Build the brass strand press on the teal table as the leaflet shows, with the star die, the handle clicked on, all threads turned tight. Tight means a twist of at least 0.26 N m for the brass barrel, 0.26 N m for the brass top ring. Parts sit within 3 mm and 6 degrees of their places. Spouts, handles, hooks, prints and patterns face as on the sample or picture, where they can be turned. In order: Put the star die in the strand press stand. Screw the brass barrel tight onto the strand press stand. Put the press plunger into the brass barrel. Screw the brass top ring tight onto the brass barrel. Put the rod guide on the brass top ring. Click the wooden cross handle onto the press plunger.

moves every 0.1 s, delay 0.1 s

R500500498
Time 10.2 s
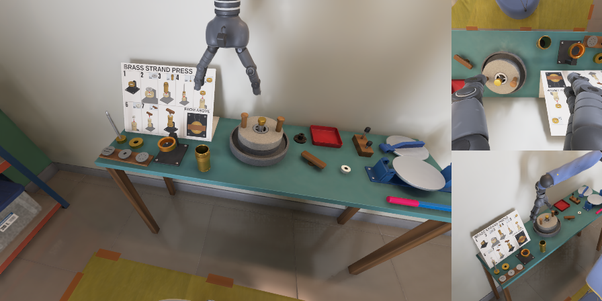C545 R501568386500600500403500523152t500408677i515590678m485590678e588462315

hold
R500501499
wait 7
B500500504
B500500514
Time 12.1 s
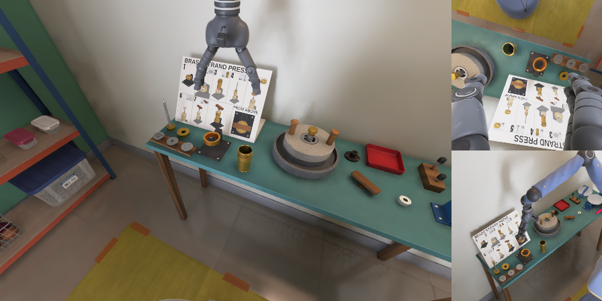C545 R500568386500600499403500523152t500408677i515590678m485590678e587462316

B500500570
B500500564
B500500555
B500500544
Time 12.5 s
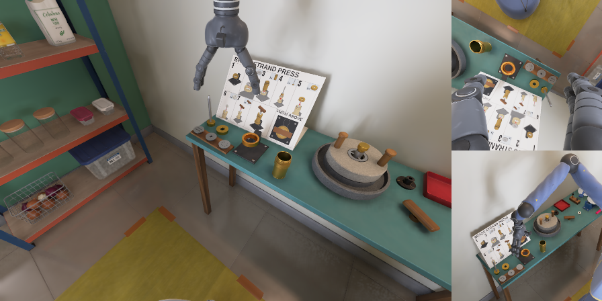C545 R500568386500600499403500523152t500408677i515590678m485590678e587462316

B500500532
B500500519
hold
hold
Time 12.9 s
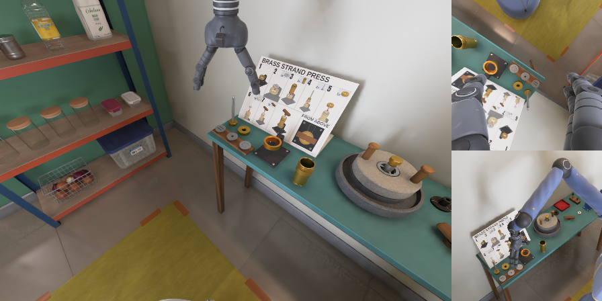C545 R500568386500600499403500523152t500408677i515590678m485590678e586462316

hold
hold
R500509502500499500500t500502500i500498500m500498500
R501518506500497500500t500511500i500489500m500489500
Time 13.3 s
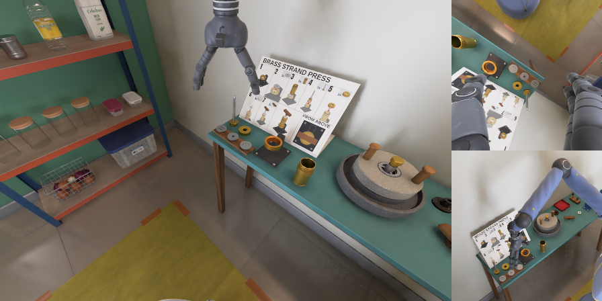C545 R500568386500600500403500523152t500408677i515590678m485590678e586462316

R503530511500495500500t500512500i500488500m500488500
R504540515500494500500t500510499i500489499m500489499
R506548517501493499500t500508499i500490499m500490499e499526522
R506551519501492499500t500507500i500489500m500489500e497527521
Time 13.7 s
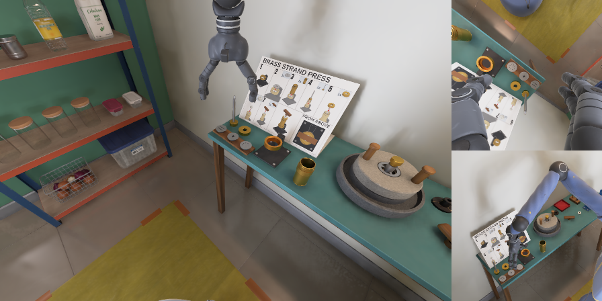C545 R501580391499600499401500517135t500420677i515577678m485577678e586469322

R506552519501491500500t500506500i500488500m500488500e498530522
R507552519501492500500t500506500i500488500m500488500e499532523
R508552520501492500500t500507500i500488500m500488500e498533523
R507552519501492500500t500508500i500488500m500488500e496534522
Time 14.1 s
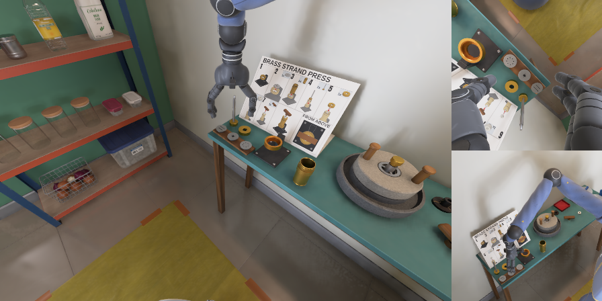C545 R505602400500600499400500504112t500429677i515563678m485563678e585480331

R505548517501492500500t500509500i500488500m500488500e496532519
R504542514501494500500t500509500i500488497m500488497e496529517
R503530509501497500500t500509500i500488491m500488491e498523513
R501520503501498500500t500509500i500487485m500487485e499517509
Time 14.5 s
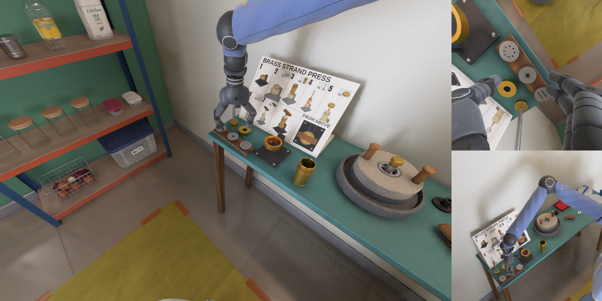C545 R507623407500600499400500493088t500439677i515549677m485549677e583492338

R499510500t500509500i500490486m500490486
Rt500511495i500496492m500496492
Rt500512490i500498496m500498496
Rt500512485
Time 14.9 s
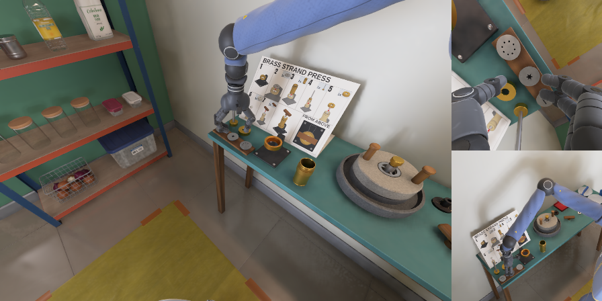C545 R508628409500600500400500491062t500451676i515534662m485534662e583495340

Rt500511490i500498499m500498499
Rt500510499i500494498m500494498
R498501499t500499500i500501500m500501500
R497501498t500500497i500500499m500500499
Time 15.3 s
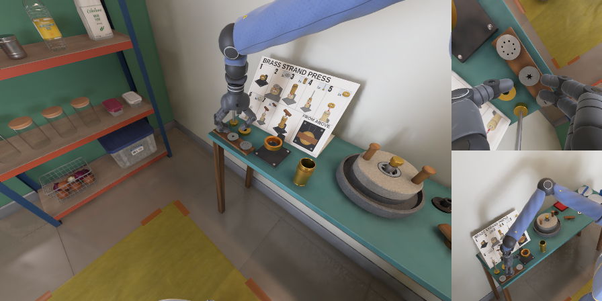C545 R508628409500600500400500491044t500466663i515532660m485532660e583495340

Rt500497497i500503501m500503501
Rt500499497
Rt500500498
hold
R498504499
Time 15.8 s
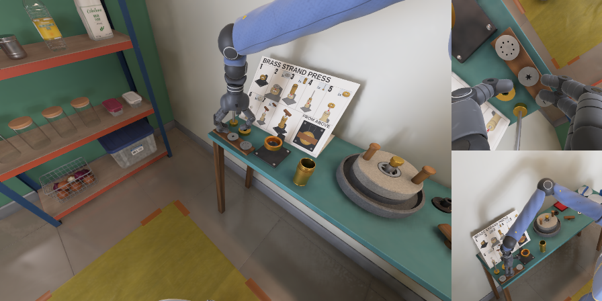C545 R508629408500600500400500491046t500465659i515533660m485533660e583495340

R497510499
R496516499
R497521498
R498520498
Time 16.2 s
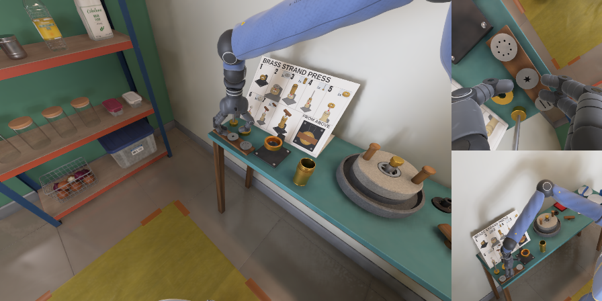C545 R507633408500600500400500491046t500465659i515533660m485533660e582497341

R499514499
R500508499
hold
R499501499
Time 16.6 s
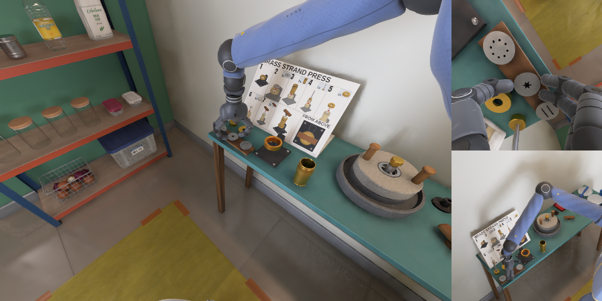C545 R507639408500600500400500491046t500465659i515533660m485533660e582502343

hold
hold
R499500500501499500500t500507500i500495500m500495500
R499500500501498499500t500509500
Rt500506500i500495500m500495500
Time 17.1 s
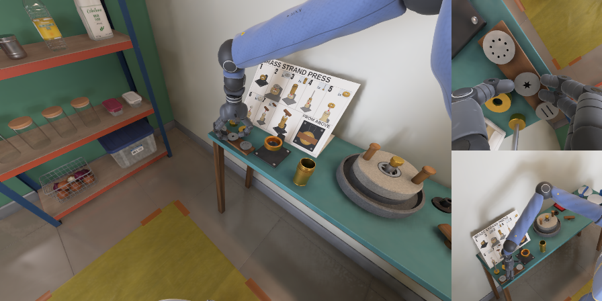C545 R507639408500600501400500490041t500468659i515531660m485531660e582502343

R499501499t500499499i500499500m500499500
Rt500501498i500498499m500497499
Rt500502498i500497499
Ri500498499
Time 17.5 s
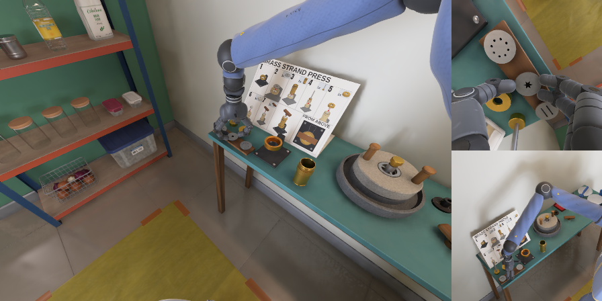C545 R507638408501600501401501489039t500469659i515530660m485530660e582501343

Rt500503499
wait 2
R499495499e498500500
R501489498e500496498
R508481493e509491494
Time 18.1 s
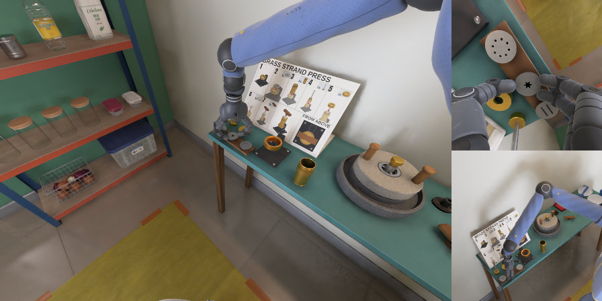C545 R507637408501600501401501489039t500469659i515530660m485530660e582500342

R518476487500499500500e520486489
R532474479e533482482
R543475472499499500500e543481477
R548475469499498500500e547482474
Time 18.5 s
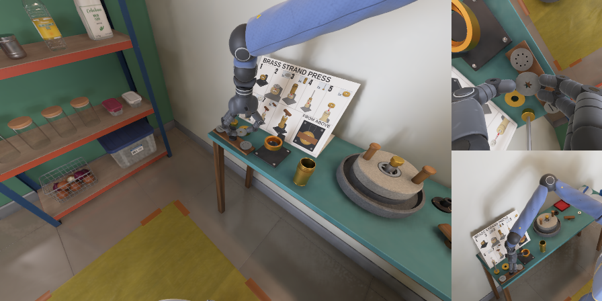C545 R518626402500600501401500488039t500469659i515530660m485530660e591492336

R548476468e546483471
R547483468499499500500e543488472
R542492471499499499500e538494476
R529503481499499499500e525503488
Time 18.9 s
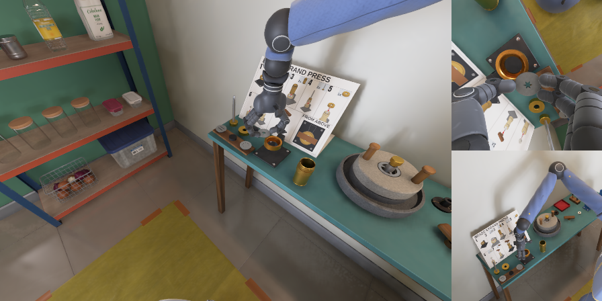C545 R539618389500600501401500486039t500469659i515530660m485530660e611483322

R513512491e511510500
R504511497
hold
hold
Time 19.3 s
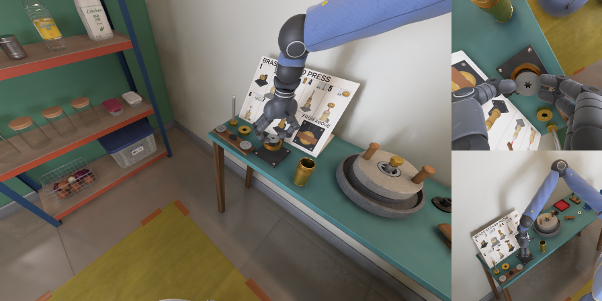C545 R545621385500600501401500485039t500469659i515530660m485530660e618483319

hold
R500504499
R500507499499499500500
R500508499
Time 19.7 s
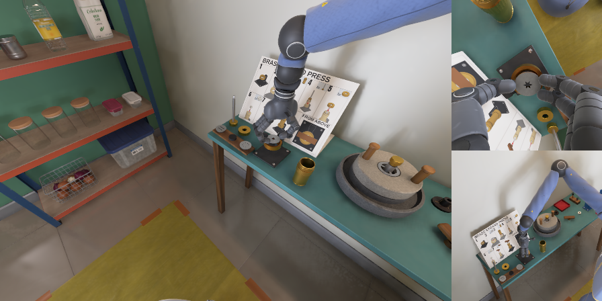C545 R545622385500600500401500485039t500469659i515530660m485530660e619484319

R499506500
hold
R498501499
hold
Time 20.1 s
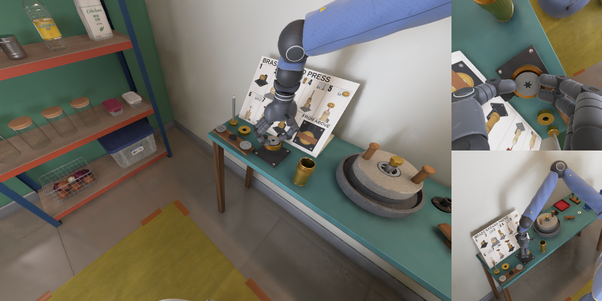C545 R545624385500600500401500484039t500469659i515530660m485530660e619485320

hold
R499500498500502500500
R499501497501503500500
Rt500501500i500499500m500499500
